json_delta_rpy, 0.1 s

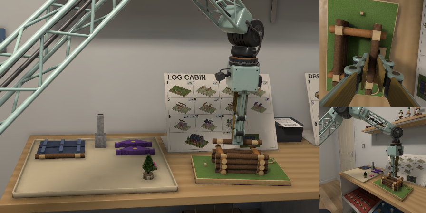R 554 -762 928, 0 -1 -100, 99 -17 0, 17. Base. Camera -664 -278 1355, 95 -17 -25, -17 -98 3

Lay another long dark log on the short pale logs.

{"arm": {"grip": 0.06}}
